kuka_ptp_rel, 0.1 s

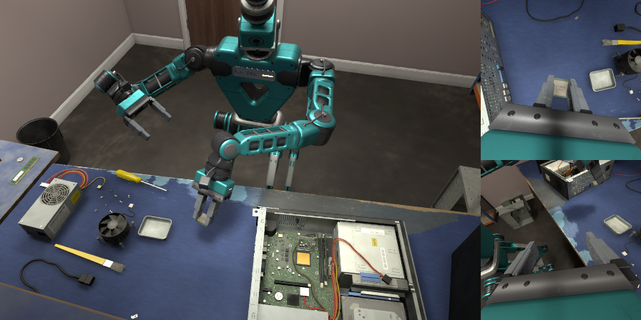R joints 26 53 12 114 -68 92 -33, 394 -249 181, 24 83 -51, 96 -28 -1, 94. L joints 93 8 -79 61 -112 73 37, 653 -6 135, 53 -18 -83, -29 -96 2, 28. Torso joints 20. Camera 1112 227 914, -65 -18 -74, -26 97 -1

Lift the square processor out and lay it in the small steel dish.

L: PTP_REL {A1 -0.17, A2 -3.49, A3 -0.14, A4 -3.42, A5 -0.29, A6 -1.80, A7 -1.71}
L: GRIP(23.8)
